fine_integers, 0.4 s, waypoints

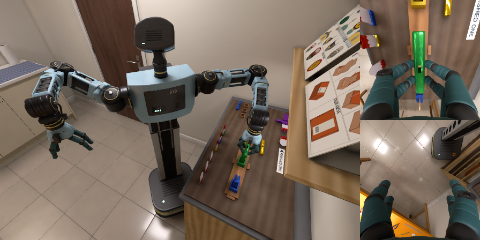R 224 -430 1196, 0 0 -100, 0 100 0, 112, tips 19 -66 131, 19 66 131, -19 66 131, -19 -66 131. L 347 359 1028, -1 0 -100, 72 69 0, 15, tips 19 15 131, 19 -17 131, -19 -16 131, -19 16 130. Base. Camera 776 -111 1725, -73 19 -66, 29 96 -3
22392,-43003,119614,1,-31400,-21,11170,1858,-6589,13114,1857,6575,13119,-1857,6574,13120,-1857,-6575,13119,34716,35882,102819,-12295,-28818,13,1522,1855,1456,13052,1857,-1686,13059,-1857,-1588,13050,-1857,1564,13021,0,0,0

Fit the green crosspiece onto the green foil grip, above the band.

22386,-43003,119615,1,-31408,-21,11170,1858,-6583,13116,1857,6567,13123,-1857,6567,13123,-1857,-6567,13123,34314,35799,101903,-12297,-28813,32,27,1855,267,12577,1857,225,12268,-1857,226,12262,-1857,-219,12242,12,1,-5
